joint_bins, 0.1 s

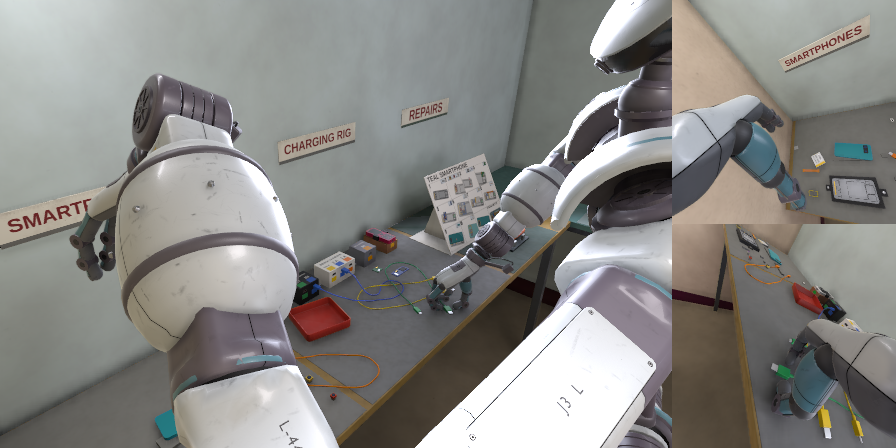R joints 53 87 -101 121 -10 -11 69, 347 -373 -1, 5 4 -100, 79 60 7, 18, tips 24 31 132, 25 86 136, 8 54 93. L joints 68 70 -36 117 63 -91 45, 621 414 489, 0 0 -100, -99 -17 0, 119, tips 22 14 152, 30 -130 154, 6 -130 154. Torso joints 557. Base. Camera 137 771 825, 41 -80 -44, -89 -46 0

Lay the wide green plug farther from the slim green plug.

128 128 128 128 128 128 128 40 128 128 128 128 128 128 128 128 128 128 128 128 128 128 128 128 255 128 128 128 128 128 128 128 128 128 128 128 128 128
